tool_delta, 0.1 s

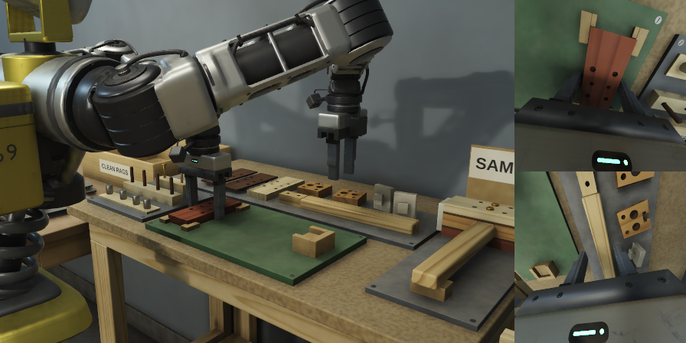R 166 256 970, 0 100 0, 64 0 77, 48. L -108 335 970, 0 100 0, -75 0 67, 68. Base. Camera 1220, 0 26 97, 100 1 0

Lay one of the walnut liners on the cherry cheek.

L496502477 B500500500
